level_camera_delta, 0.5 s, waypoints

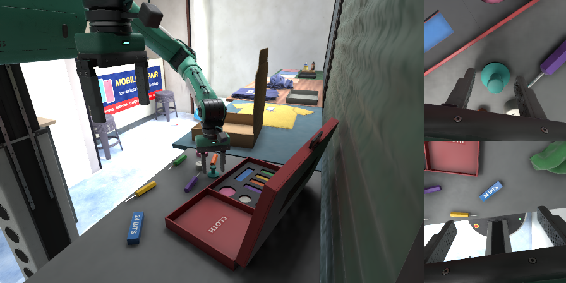R -163 112 421, 0 100 0, -36 0 -93, 110. L 1 419 719, 2 100 -7, -99 1 -17, 53. Base. Camera 448, 0 40 92, 100 1 0

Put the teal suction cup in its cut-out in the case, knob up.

R500500500500500500500 L498461506490492498500
